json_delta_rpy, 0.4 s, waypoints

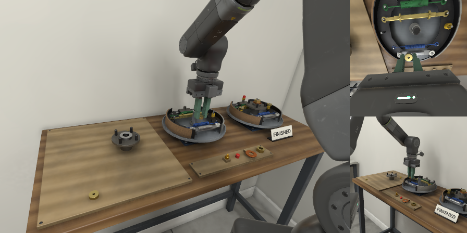R 496 221 99, -1 0 -100, 58 -82 -1, 20. Base. Camera -142 242 386, 90 9 -43, 15 -99 9

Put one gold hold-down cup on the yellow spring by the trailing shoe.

{"arm": {"position": {"x": 102.3, "y": -45.9, "z": -0.9}, "rotation": {"roll": -0.3, "pitch": -0.7, "yaw": -0.5}, "grip": 0.00}, "base": {"forward": 0.1, "left": -0.1, "turn_left": 0.0}}
